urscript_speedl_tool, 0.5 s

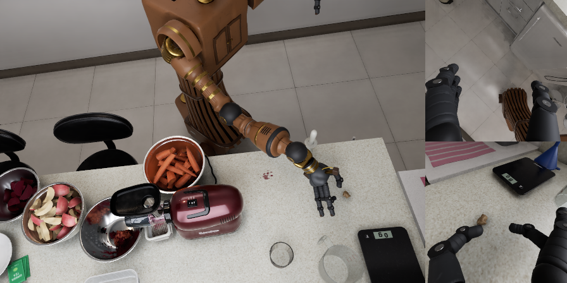R 328 1144 385, 65 59 -48, -50 -14 -85, 42, tips 0 -31 129, 23 101 131, 0 29 131, -23 103 129. L 392 946 1196, 28 90 -33, -69 -5 -72, 126, tips 0 76 145, 23 -74 147, 0 -74 147, -23 -74 147. Camera 1200, -11 87 48, 99 12 0

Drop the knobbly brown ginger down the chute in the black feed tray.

speedl(in_tool([0.006, -0.053, 0.056, 0.07, 0.20, -0.09]), a=5) # right
rq_move(172) # right
set_thumb([0.000, 0.002, -0.002]) # right
set_index([0.000, 0.000, 0.000]) # right
set_middle([0.000, 0.000, 0.000]) # right
set_ring([0.000, 0.000, 0.000]) # right
speedl(in_tool([0.000, 0.000, 0.000, 0.00, 0.00, 0.00]), a=5) # left
rq_move(0) # left
set_thumb([0.000, 0.000, 0.000]) # left
set_index([0.000, 0.000, 0.000]) # left
set_middle([0.000, 0.000, 0.000]) # left
set_ring([0.000, 0.000, 0.000]) # left
